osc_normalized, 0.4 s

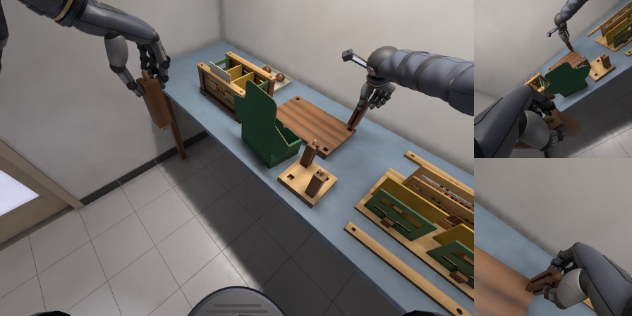R 730 -442 148, 1 0 -100, 65 -76 0, 25, tips 15 27 124, 21 67 125, 4 67 125, -12 61 122, -28 63 109. L 471 160 392, 0 0 -100, -66 75 0, 25, tips 16 -26 124, 20 -66 126, 5 -65 126, -12 -59 122, -28 -61 109. Base. Head 0 52. Camera 126 0 609, 62 0 -78, 0 -100 0

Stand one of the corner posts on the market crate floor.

[0.011, -0.002, -0.044, 0.014, -0.015, 0.000, 0.79, 0.000, 0.000, 0.000, 0.000, 0.000, 0.000, 0.000, 0.000, 0.000, 0.000, 0.000, 0.000, 0.000, 0.000, 0.000, 0.000, 0.000, 0.000, 0.000, 0.000, 0.000, 0.79, 0.000, 0.000, 0.000, 0.000, 0.000, 0.000, 0.000, 0.000, 0.000, 0.000, 0.000, 0.000, 0.000, 0.000, 0.000, 0.000, 0.000, 0.000, 0.000, 0.000]
